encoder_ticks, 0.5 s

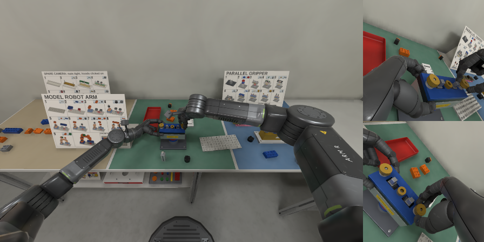R joints 81 23 -91 94 49 -67 62, 526 -9 989, 0 -1 -100, 95 30 -1, 20, tips 15 27 125, 25 61 126, 6 64 125, -10 40 66, -21 39 59. L joints 30 41 -44 86 110 -25 13, 528 104 954, -1 -94 -34, -100 1 0, 53, tips 15 -13 124, 24 -81 125, 7 -81 125, -10 -43 56, -22 -42 51. Torso joints 377. Base. Head 0 45. Camera 75 0 1471, 71 0 -71, 0 -100 0
2968,2312,1016,3122,2607,1291,2750,20,15,27,125,25,61,126,6,64,125,-10,40,66,-21,39,59,2395,2512,1542,3031,3298,1766,2195,53,15,-13,124,24,-81,125,7,-81,125,-10,-43,56,-22,-42,51,377,0,0,2048,2049,2559

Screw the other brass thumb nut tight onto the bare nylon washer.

2950,2149,1039,3004,2546,920,3239,2,15,43,120,22,50,122,6,58,122,-10,40,60,-20,40,54,2395,2512,1542,3031,3298,1767,2195,38,16,-28,122,23,-74,124,6,-73,123,-10,-43,56,-21,-41,52,377,0,0,2048,2048,2559
